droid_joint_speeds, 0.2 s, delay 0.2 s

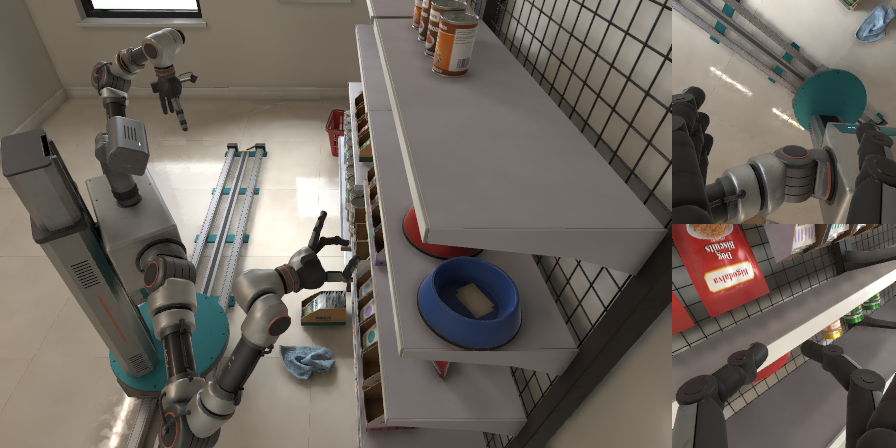R joints -44 68 94 117 -88 55 109, 431 -548 954, 100 5 -8, -2 96 27, 28, tips 0 -23 145, 23 102 129, 0 23 146, -23 103 129. L joints 164 56 -116 106 -41 115 -38, 290 300 949, 0 0 -100, 0 -100 0, 126, tips 0 76 145, 23 -74 147, 0 -74 147, -23 -74 147. Torso joints 285. Base. Camera 52 -1088 1633, 40 63 -67, 85 -53 1

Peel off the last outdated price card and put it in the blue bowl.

[0.03, -0.21, -0.98, 0.30, -0.28, -1.28, -0.05, 0.77, 0.000, 0.000, 0.000, 0.000, 0.000, 0.000, 0.000, 0.000, 0.000, 0.000, 0.000, 0.000, 0.00, 0.00, 0.00, 0.00, 0.00, 0.00, 0.00, 0.00, 0.000, 0.000, 0.000, 0.000, 0.000, 0.000, 0.000, 0.000, 0.000, 0.000, 0.000, 0.000, 0.000, 0.000, 0.000, 0.00]
